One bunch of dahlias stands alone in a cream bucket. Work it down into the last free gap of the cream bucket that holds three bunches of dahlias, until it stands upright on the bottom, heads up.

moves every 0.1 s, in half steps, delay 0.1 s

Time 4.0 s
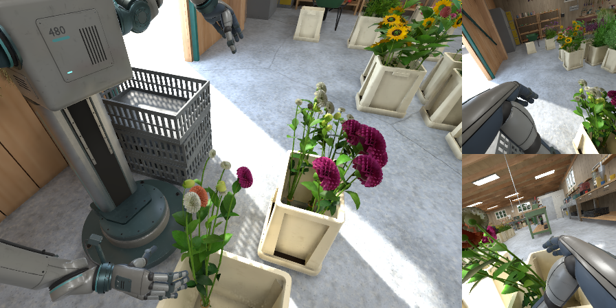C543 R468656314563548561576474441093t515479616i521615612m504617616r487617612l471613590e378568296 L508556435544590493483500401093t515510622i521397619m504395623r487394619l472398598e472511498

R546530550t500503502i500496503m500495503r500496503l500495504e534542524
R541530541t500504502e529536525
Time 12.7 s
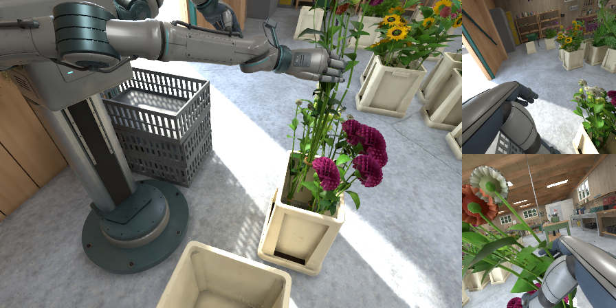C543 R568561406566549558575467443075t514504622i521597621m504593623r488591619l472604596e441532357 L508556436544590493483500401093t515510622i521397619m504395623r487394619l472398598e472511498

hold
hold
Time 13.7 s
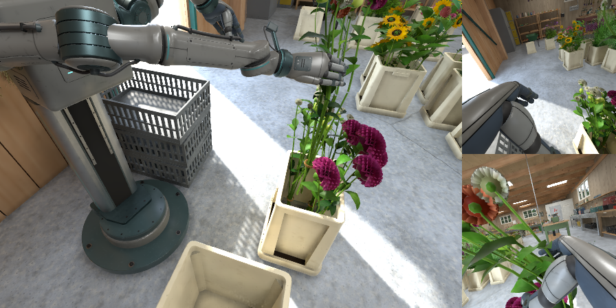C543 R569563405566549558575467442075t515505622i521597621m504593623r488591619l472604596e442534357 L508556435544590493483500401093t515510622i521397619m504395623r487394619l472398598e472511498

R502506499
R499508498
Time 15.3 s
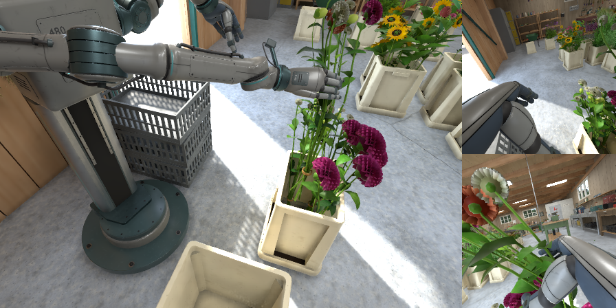C543 R569573405566549558575467443075t515504622i521597621m504592623r488591619l472604596e442542357 L508556436544590493483500401093t515510622i521397619m504395623r487394619l472398598e472511498

hold
R499498498
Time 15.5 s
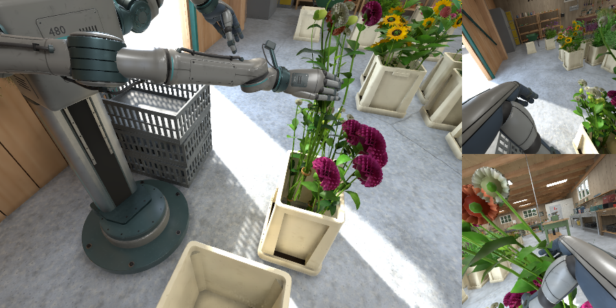C543 R569573404566549557575467442075t515504622i521597621m504592623r488590619l472604596e442542357 L508556435544590493483500401093t515510622i521397619m504395623r487394619l472398598e472511498

hold
hold
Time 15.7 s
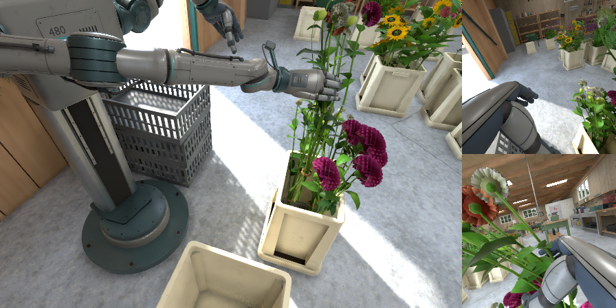C543 R569573404566549557575467442075t515504622i521597621m504592623r488590619l472604596e442542357 L508556435544590493483500401093t515510622i521397619m504395623r487394619l472398598e472511498

R494498508499500496500
R489498515500500494500
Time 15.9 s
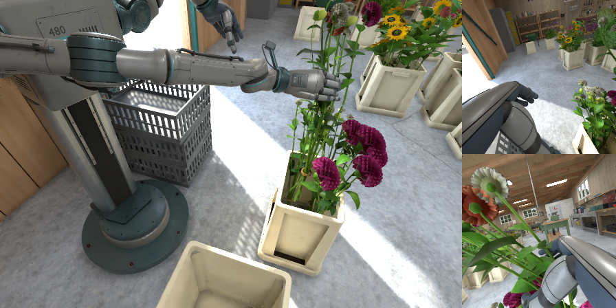C543 R569573404566549557575467442075t515504622i521597621m504592623r488591619l472604596e442543357 L508556435544590493483500401093t515510622i521397619m504395623r487394619l472398598e472511498

R492498512
R497496503
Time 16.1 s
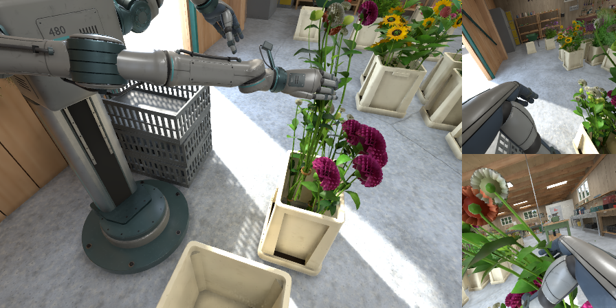C543 R568573406567547558574466442075t515504622i521597621m504592623r488590619l472604596e442543357 L508556436544590493483500401093t515510622i521397619m504395623r487394619l472398598e472511498

hold
hold
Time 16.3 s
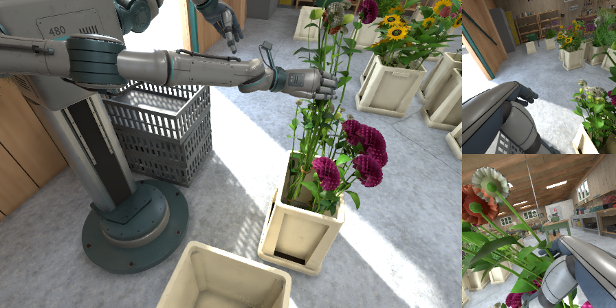C543 R568573407567547558574466442075t515504622i521597621m504592623r488590619l472604596e442543357 L508556436544590493483500401093t515510622i521397619m504395623r487394619l472398598e472511498

hold
R500500500 L498502501
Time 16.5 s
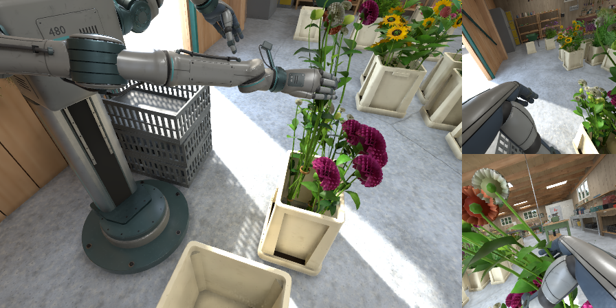C543 R568573406567547558574466442075t515504622i521597621m504592623r488590619l472604596e442543356 L508556435544590493483500401093t515510622i521397619m504395623r487394619l472398598e472511498

R500508500e500510500 L498508501e500508500
R498516501e500518497 L500516500e499518498
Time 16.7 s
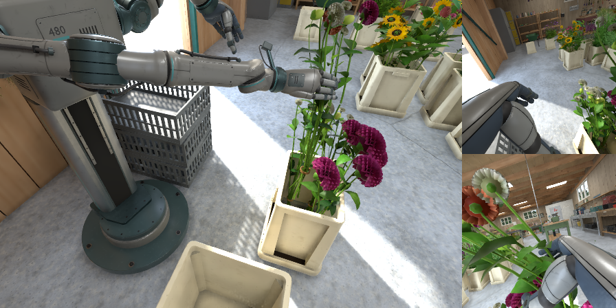C543 R568574406567547558574466442075t515504622i521597621m504592623r488590619l472604596e442544357 L508557436544590493483500401093t515510622i521397619m504395623r487394619l472398598e472512498

R499522498e500524497 L499524498e499526498
R499526498e500530497 L499530498e500530500
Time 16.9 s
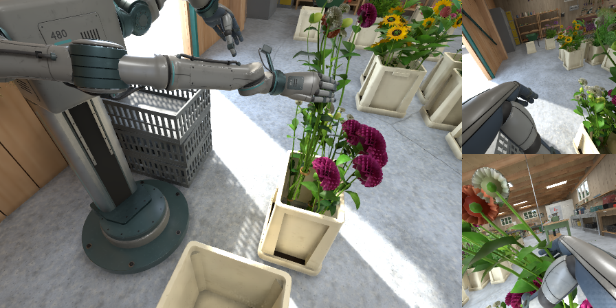C543 R568577406567547558574466442075t515504622i521597621m504592623r488590619l472604596e442547356 L508559436543590493483500401093t515510622i521397619m504395623r487394619l472398598e472515498

R499532498e499536498 L498536501e500536500
R500540500e500540500 L498542501e501540502
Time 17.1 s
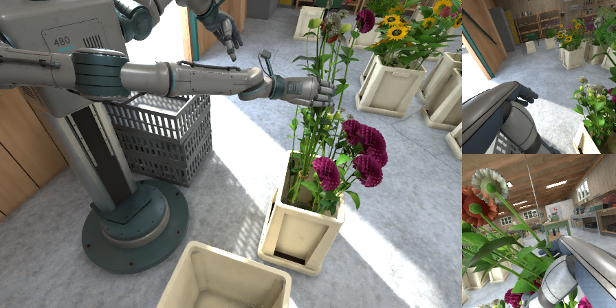C543 R568581406567547558574466442075t514505622i521597621m504592623r488590619l472604596e442551356 L508563436544590493483500401093t515510622i521397619m504395623r487394619l472398598e472518498

R500548500e500546503 L500548500e503544500
R498548501e500546500 L500550500e504546499
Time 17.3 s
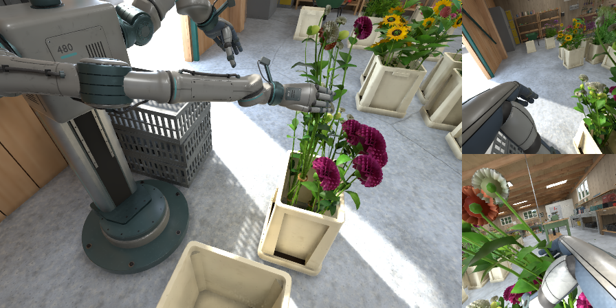C543 R568586406567547558574466442075t514505622i521597621m504592623r488590619l472604596e442556357 L508569436544590493483500401093t515510622i521397619m504395623r487394619l472398598e472523498

R498540501499500498500t499515500i500498501m502494500r500501500e500540500 L497542500e502542499
R499534498e500536500 L497536500e500538500
